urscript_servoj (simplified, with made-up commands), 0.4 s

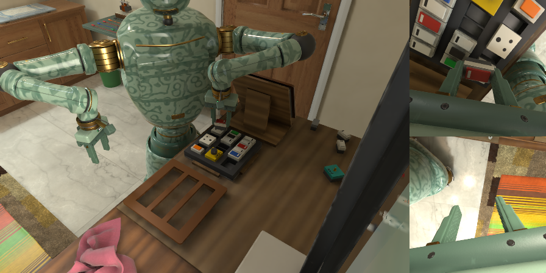R joints 114 78 -103 135 -124 104 148, 381 -318 111, 0 0 -100, 83 -56 0, 57. L joints 116 36 -103 135 -115 96 -148, 358 124 121, -2 3 -100, -59 -81 -1, 45. Torso joints 214. Base. Camera 1133 -191 740, -73 24 -64, 31 95 -1
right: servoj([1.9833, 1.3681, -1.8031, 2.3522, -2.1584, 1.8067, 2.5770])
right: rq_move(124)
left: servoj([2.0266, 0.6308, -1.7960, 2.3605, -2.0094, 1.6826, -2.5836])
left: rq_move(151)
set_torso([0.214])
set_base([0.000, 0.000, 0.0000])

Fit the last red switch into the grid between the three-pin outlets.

right: servoj([1.9830, 1.3693, -1.8030, 2.3524, -2.1578, 1.8056, 2.5764])
left: servoj([1.9927, 0.5415, -1.8375, 2.3874, -2.0670, 1.6009, -2.7362])
left: rq_move(174)
set_base([0.000, 0.000, -0.0003])
